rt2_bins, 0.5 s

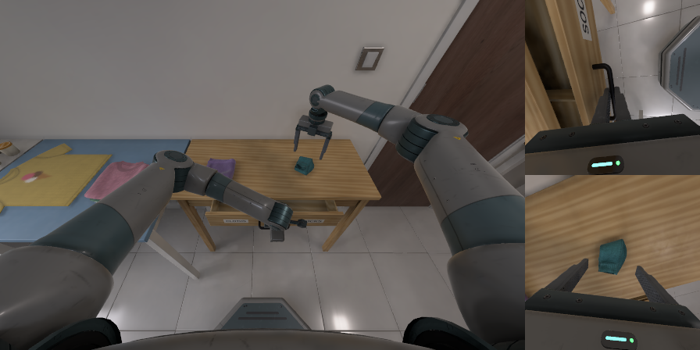R 759 -215 879, 0 0 -100, -46 -89 0, 113. L 473 -53 691, 29 0 -96, -96 -1 -29, 11. Base. Head 0 48. Camera 135 -1 1419, 67 0 -75, 0 -100 0

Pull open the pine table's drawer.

0 128 128 128 128 128 128 30 55 128 127 128 136 128 255 128 128 128 128 128
